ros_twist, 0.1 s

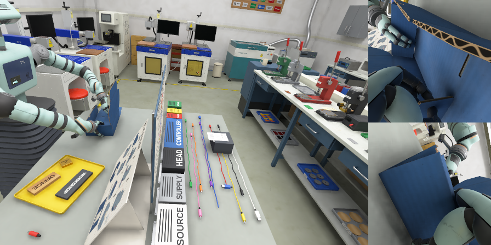R 534 -102 873, 39 32 -87, -13 95 29, 34, tips 12 17 104, 18 65 105, 3 63 106. L 522 117 876, 57 13 -81, -22 98 0, 0, tips 12 -28 90, 17 -39 89, 5 -40 53. Base. Camera 921 -1039 1538, 7 86 -51, 99 -2 11

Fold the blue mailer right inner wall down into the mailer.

right_twist: {linear: {x: 0.000, y: 0.023, z: 0.000}, angular: {x: -0.60, y: -0.01, z: -0.26}}
right_gripper: {position: 0.033}
right_thumb: {thumb_x: 0.000, thumb_y: 0.000, thumb_z: 0.000}
right_index: {index_x: -0.006, index_y: -0.018, index_z: 0.000}
right_middle: {middle_x: 0.000, middle_y: 0.000, middle_z: 0.000}
left_twist: {linear: {x: 0.000, y: 0.000, z: 0.000}, angular: {x: 0.00, y: 0.00, z: 0.00}}
left_gripper: {position: 0.000}
left_thumb: {thumb_x: 0.000, thumb_y: 0.000, thumb_z: 0.000}
left_index: {index_x: 0.000, index_y: 0.000, index_z: 0.000}
left_middle: {middle_x: 0.000, middle_y: 0.000, middle_z: 0.000}
cmd_vel: {linear: {x: 0.000, y: 0.000}, angular: {z: 0.00}}
